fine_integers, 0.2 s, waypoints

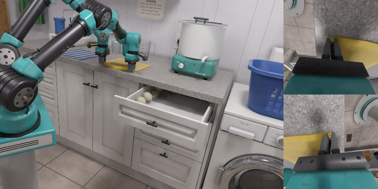R 696 117 930, -1 0 -100, -87 -50 1, 7. L 581 321 930, 0 0 -100, 87 50 0, 6. Camera 11 -1024 1325, 52 76 -39, 84 -53 10
69587,11663,93027,27161,-15696,-63,703,58066,32072,93044,-15698,-27198,9,646

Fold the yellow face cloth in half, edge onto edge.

69589,11664,95327,27150,-15681,-76,774,57975,31966,95344,-15696,-27190,30,715
